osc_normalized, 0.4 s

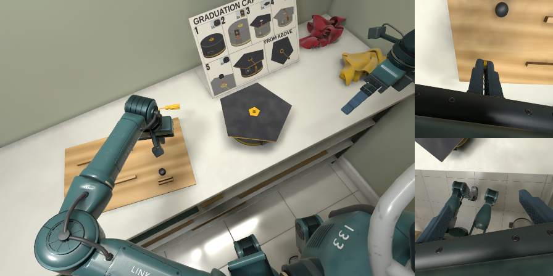R 394 -193 251, 1 25 -97, 39 -89 -23, 110. L 526 342 107, 13 1 -99, 17 98 4, 4. Base. Camera 139 246 754, 47 -7 -88, -28 -96 -7

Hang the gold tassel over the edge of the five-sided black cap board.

[0.000, 0.000, 0.000, 0.000, 0.000, 0.000, -1.00, 0.040, -0.228, 0.074, 0.079, -0.263, -0.356, 0.99, 0.000, 0.000, 0.000]
